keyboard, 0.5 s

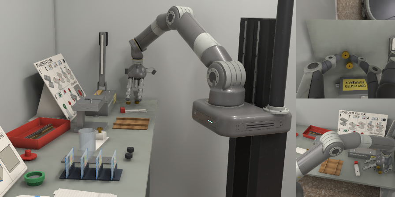R -54 452 2044, -1 100 -3, -10 -3 -99, 31, tips 0 -29 175, 30 124 158, 0 25 177, -30 124 157. Base. Camera 493, 0 22 98, 100 -2 0

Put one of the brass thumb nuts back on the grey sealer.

> f16 z3 thumb 0 0 1 index 0 0 1 middle 0 0 1
